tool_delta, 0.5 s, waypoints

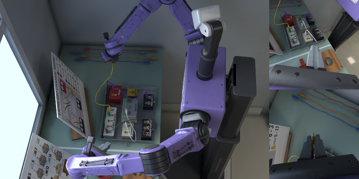R -182 1427 1159, -22 92 34, 84 -1 55, 10. L -165 1387 648, 46 57 68, 83 0 -56, 0. Base. Camera 1624, -3 83 56, 100 3 0

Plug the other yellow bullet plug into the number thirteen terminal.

R442521467508444452490 L500500500500500500501 B500500500
